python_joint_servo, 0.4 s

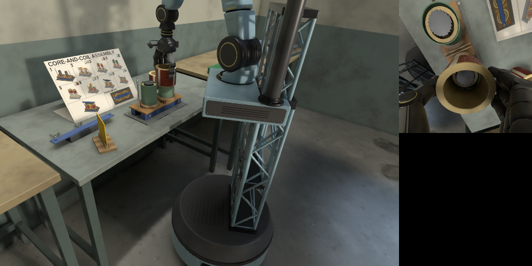R joints 42 14 8 137 -5 27 24, 414 -250 987, 2 -2 -100, 59 -80 3, 105, tips 0 -64 176, 30 56 178, 0 64 178, -30 56 179. Torso joints 534. Base. Camera 137 994 1394, 4 -85 -53, -99 -10 8
arm.servo_j([0.741, 0.252, 0.142, 2.391, -0.092, 0.474, 0.412])
arm.gripper.move(0.105)
arm.move_thumb(0.000, -0.064, 0.176)
arm.move_index(0.030, 0.056, 0.178)
arm.move_middle(0.000, 0.064, 0.178)
arm.move_ring(-0.030, 0.056, 0.179)
torso.move(0.534)
base.move(0.000, 0.000, 0.000)

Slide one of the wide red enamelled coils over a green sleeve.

arm.servo_j([0.705, 0.360, 0.107, 2.413, -0.132, 0.339, 0.453])
arm.gripper.move(0.090)
arm.move_thumb(0.000, -0.040, 0.175)
arm.move_index(0.030, 0.044, 0.178)
arm.move_middle(0.000, 0.046, 0.178)
arm.move_ring(-0.030, 0.044, 0.178)
torso.move(0.535)
